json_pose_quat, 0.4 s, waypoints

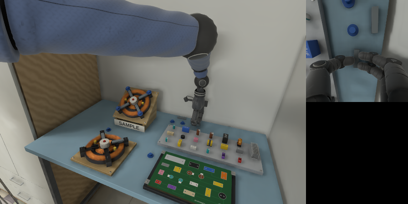R 975 -439 19, -1 0 -100, 100 9 -1, 7, tips 0 -17 159, 15 13 160, -15 12 160. Base. Camera 87 -697 583, 76 48 -44, 54 -84 1
{"arm": {"position": [0.975, -0.439, 0.019], "rotation": [0.001, -0.674, -0.739, 0.004], "gripper": 0.007, "thumb": [0.000, -0.017, 0.159], "index": [0.015, 0.013, 0.160], "middle": [-0.015, 0.012, 0.160]}, "base": [0.000, 0.000, 0.000]}

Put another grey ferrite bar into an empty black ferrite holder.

{"arm": {"position": [0.974, -0.438, 0.025], "rotation": [0.002, -0.678, -0.735, 0.005], "gripper": 0.000, "thumb": [0.000, -0.012, 0.156], "index": [0.015, 0.010, 0.159], "middle": [-0.015, 0.008, 0.158]}}
